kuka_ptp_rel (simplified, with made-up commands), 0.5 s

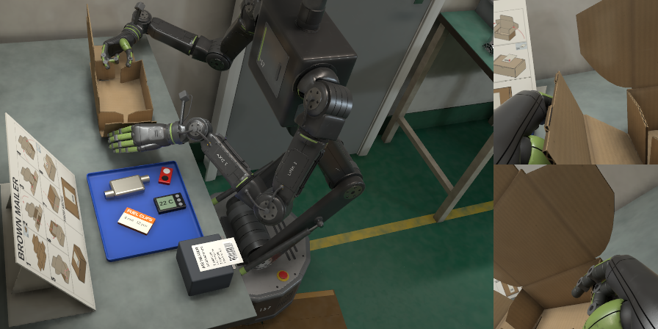R joints 6 23 34 82 94 -85 1, 442 -355 878, 7 97 -21, 100 -7 2, 30, tips 24 17 124, 17 80 126, 6 43 73, -10 40 65, -21 40 58. L joints 21 19 -55 113 -14 -57 82, 469 -60 857, 36 -52 -78, -93 -12 -34, 96, tips 15 8 123, 21 -106 124, 3 -106 125, -13 -107 121, -28 -105 102. Torso joints 410. Base. Camera 776 1087 2112, -36 -58 -73, -92 34 19

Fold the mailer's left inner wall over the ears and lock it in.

R: PTP_REL {A1 -0.06, A2 -0.09, A3 -0.05, A4 0.20, A5 -0.08, A6 0.09, A7 0.06}
R: GRIP(35.4)
L: PTP_REL {A1 1.36, A2 -3.65, A3 -3.55, A4 1.26, A5 -8.60, A6 -7.92, A7 -2.00}
L: SET_thumb({thumb_x 1.1, thumb_y 0.3, thumb_z -0.9})
